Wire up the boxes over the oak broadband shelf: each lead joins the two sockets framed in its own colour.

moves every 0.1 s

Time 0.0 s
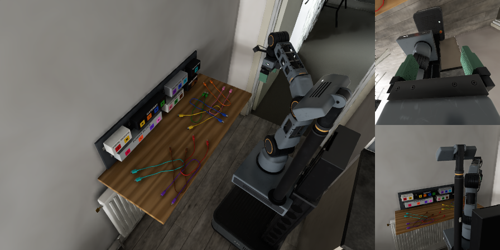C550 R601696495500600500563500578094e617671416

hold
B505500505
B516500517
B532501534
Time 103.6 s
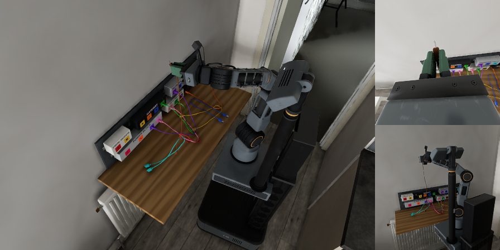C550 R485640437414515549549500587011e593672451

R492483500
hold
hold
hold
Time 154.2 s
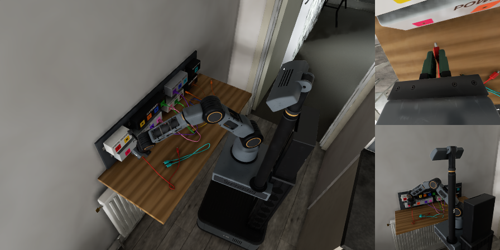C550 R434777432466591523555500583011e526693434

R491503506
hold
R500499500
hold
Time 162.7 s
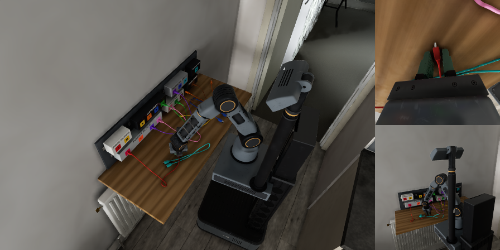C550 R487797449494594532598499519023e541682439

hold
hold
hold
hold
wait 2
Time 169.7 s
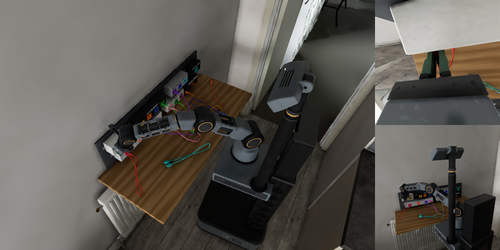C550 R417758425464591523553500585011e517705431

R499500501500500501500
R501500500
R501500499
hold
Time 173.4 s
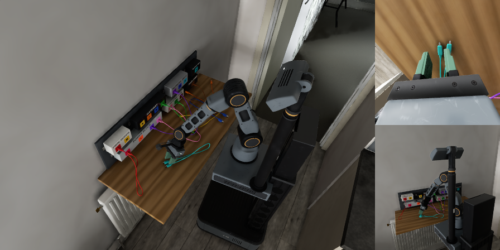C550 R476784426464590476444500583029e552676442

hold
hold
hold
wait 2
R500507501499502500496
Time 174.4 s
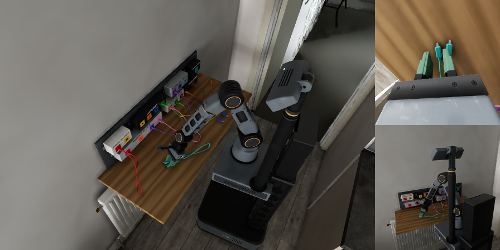C550 R477792427461589477450500586025e547678442

R500516501500501500500
R500511500
R501510500500500500476
hold
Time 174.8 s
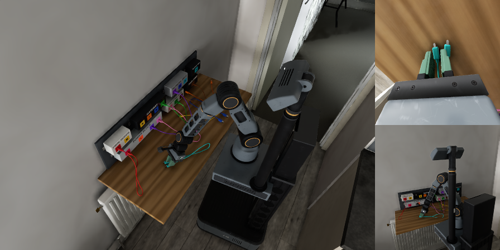C550 R476794429459589479451498587013e544679442

hold
hold
hold
hold
hold
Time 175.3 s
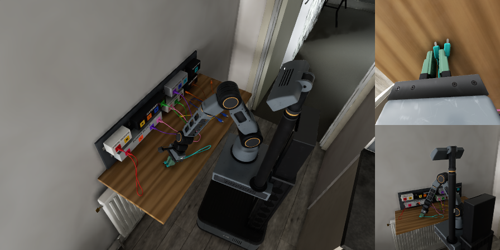C550 R477794428459589479450498587011e544679442

R500499496
R500490496499500498500
R499483497502501500500
R501481499505501502500
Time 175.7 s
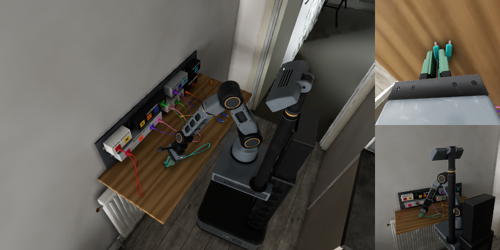C550 R477791427460589479451498587011e547678441

R501483500506501503500
R500485501506501503500
R501488500506501503500
R501492499505501502500
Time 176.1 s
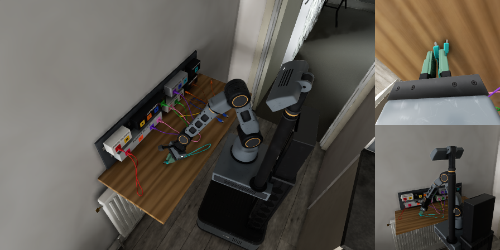C550 R477785427456589487452489587011e554675440

R501494498504501501500
R501495499503501501500
R502494499503501502500
R501494499503501502500
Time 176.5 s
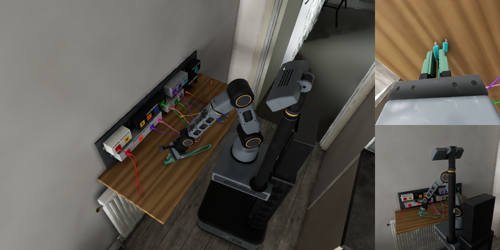C550 R477783426455589491453484587011e556674440

R501494498503501502500
R500495498504501502500
R501495499504501502500
R501494498504501502500
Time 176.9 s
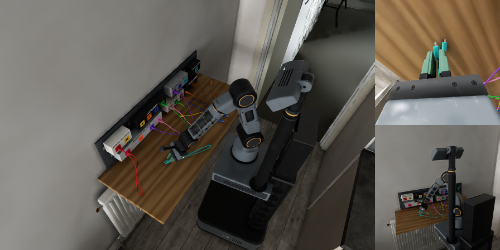C550 R478780425452588497454478586011e559674439

R503493496505501502500
R504492493507502503500
R505491491508502504500
R505491489509502505500
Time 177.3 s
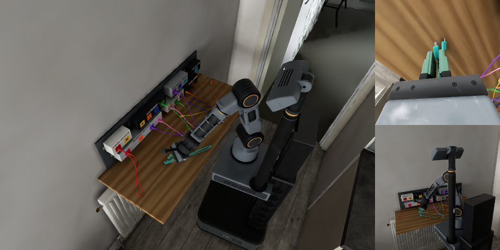C550 R479777423448586506457469585011e562673438

R508495484511502506500
R511500480514503507500
R511508479516503507500
R509515481516503508500
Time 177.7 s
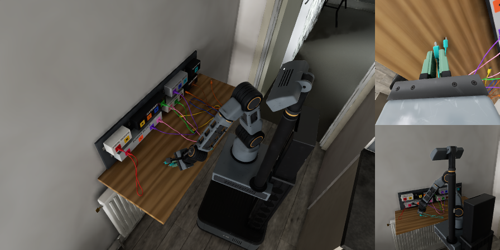C550 R484777415442578523463449578011e561674432

R507522486516504508500
R506525490516504507500
R504525495515503506500
R501523498514502505500
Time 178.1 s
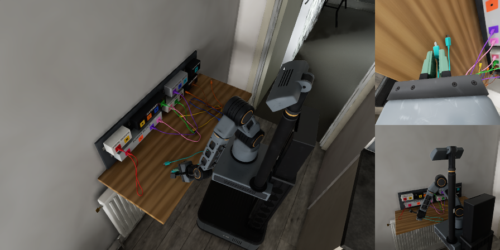C550 R486786411436564543473429565011e551681418

R500519501510502504500
R500515501506502502500
R501508501503501501500
hold
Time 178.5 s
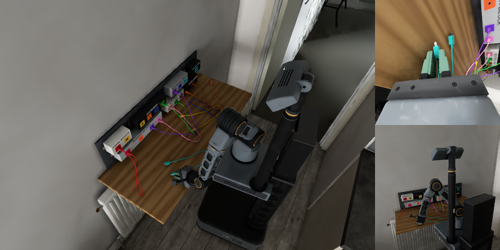C550 R486793411435556551477421558011e545687411

hold
hold
R500500500500500500510
hold
hold
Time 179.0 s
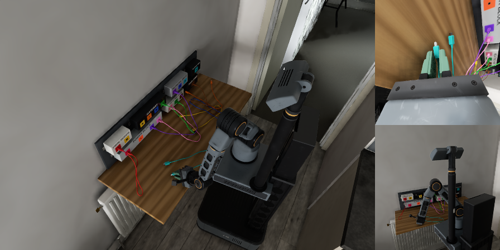C550 R486793411435556551477421557016e545687411

hold
R500495501500500500508
R500485501
R499480501497499499500
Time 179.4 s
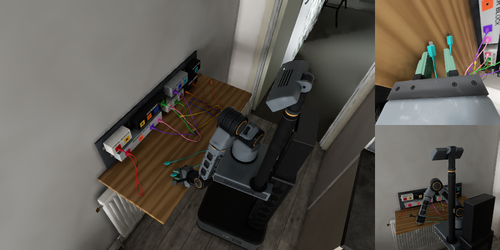C550 R486790411435556551477421557029e547686412

R499481501492498497500
R499488501488497494500
R499494501485496493500
R499498501484495493500
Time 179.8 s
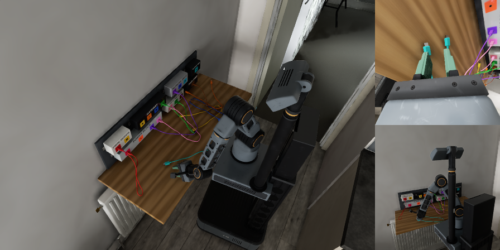C550 R486785411437567539470433568029e553679421

R499499501484495492500
R499500501484495492500
R499500501484495492500
R499500501484495491500
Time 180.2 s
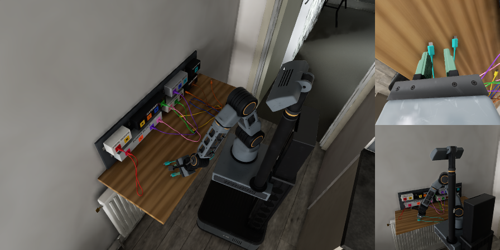C550 R485784412443581517458454579029e557676429

R500500501485495490500
R500500501487495492500
R499499500491497495500
R500500500495498497500
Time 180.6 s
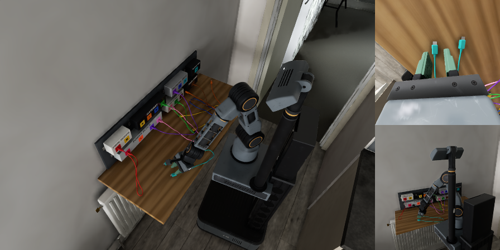C550 R485784412452588498450474582029e558674434

R500500500496499497500
R501500500496499497500
R500500500496499497500
R500500500497498497500
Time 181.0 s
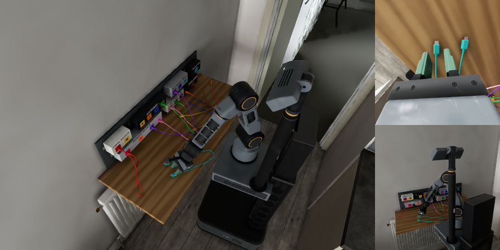C550 R485784412455589493448480583029e558674435

R500500500496498497500
R501500500496498498500
R501500500496499498500
R500500500496499497500
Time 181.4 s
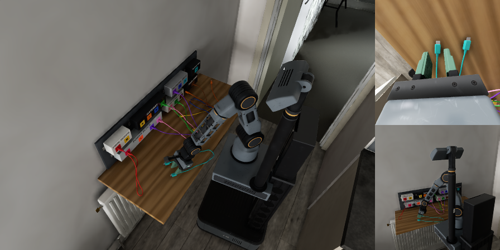C550 R485784412458590487446487583029e558674436

R500499500496498497500
R500499500496498497500
R500500500496498497500
R500501500495498497500
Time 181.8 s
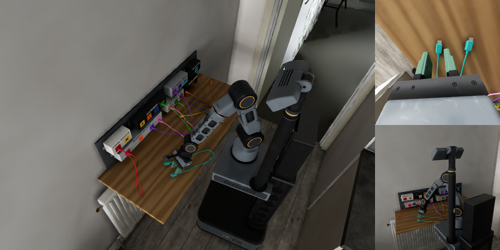C550 R485784412462591481443494582029e557674437

R500502500495498497500
R500501500496499497500
hold
R499500500499500500500
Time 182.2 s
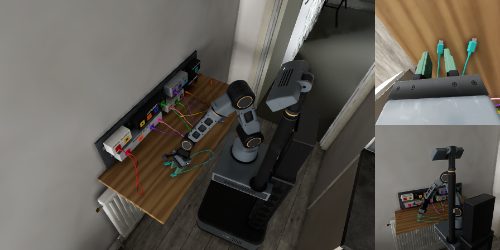C550 R485784412466591476442500582029e556675438

hold
hold
hold
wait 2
R500506501500502500505
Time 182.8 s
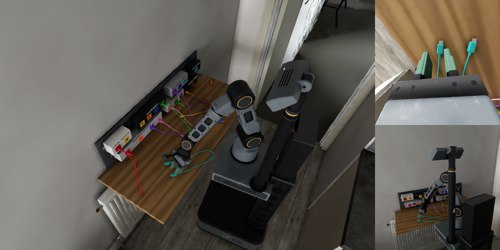C550 R485784412466591475442500582029e556675438

R499513502500504501500
R499518501499503501500
R499520501499502501500
R499518501
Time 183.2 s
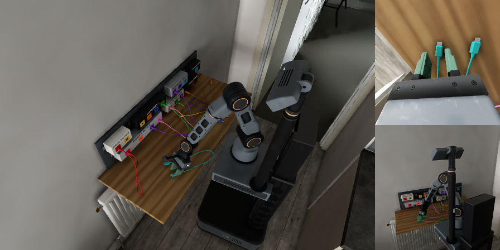C550 R484791413464590476446500584034e551677437

R499515500
R499511500
R500507500
R500503500
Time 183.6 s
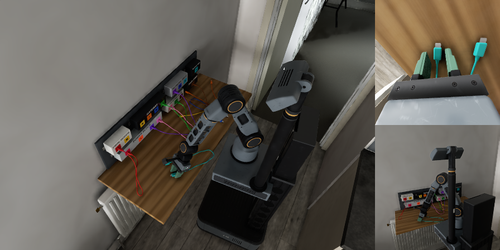C550 R484796413464590477446500584034e546679436

hold
hold
R501501500500501500466
hold
